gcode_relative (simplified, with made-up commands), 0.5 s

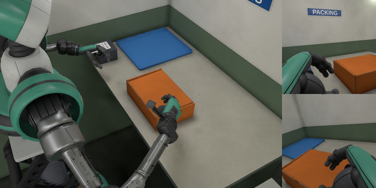R 441 -133 155, -2 80 -60, 94 21 26, 41, tips 15 18 124, 23 74 125, 6 74 126, -10 40 66, -22 39 60. L 363 263 134, 35 -70 -62, -85 3 -52, 34, tips 15 -22 124, 24 -71 126, 6 -71 125, -10 -40 66, -22 -38 60. Base. Camera -5 -806 957, 35 65 -68, 88 -48 -1

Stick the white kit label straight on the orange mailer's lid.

T1 G91 G1 X32.5 Y1.4 Z6.6 A-7.0 B-0.3 C4.3 S24.6
T1 M100 (thumb) 0.1 5.7 0.0
T1 M100 (index) 0.0 -7.8 0.0
T1 M100 (middle) 0.0 -9.2 0.0
T2 G91 G1 X-40.3 Y104.4 Z-13.7 A8.2 B-14.0 C9.3 S29.8
T2 M100 (thumb) 0.0 1.3 0.2
T2 M100 (index) 0.0 -0.9 0.0
T2 M100 (middle) 0.0 -0.9 0.4
T2 M100 (ring) 0.0 0.2 1.4
